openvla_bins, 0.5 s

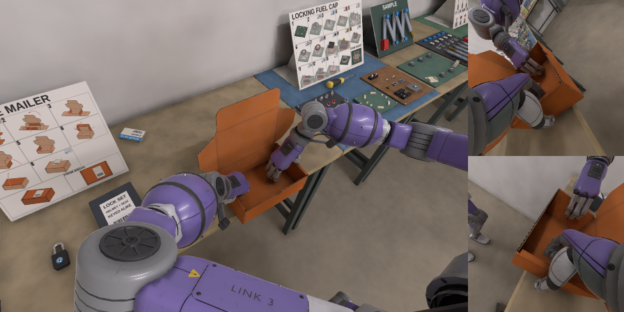R 171 58 837, 16 54 83, -85 50 -16, 57, tips 15 10 124, 21 83 125, 4 81 125, -13 78 122. L -8 124 751, -20 45 87, -80 44 -41, 32, tips 15 -27 124, 21 -74 125, 4 -74 125, -12 -73 121. Base. Camera 1520, 3 -64 -77

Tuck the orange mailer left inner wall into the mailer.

128 128 128 128 128 128 149 128 128 128 128 128 128 128 128 128 128 128 128 122 128 126 162 145 130 27 128 123 127 128 132 127 128 132 127 128 128 128 128 128 128
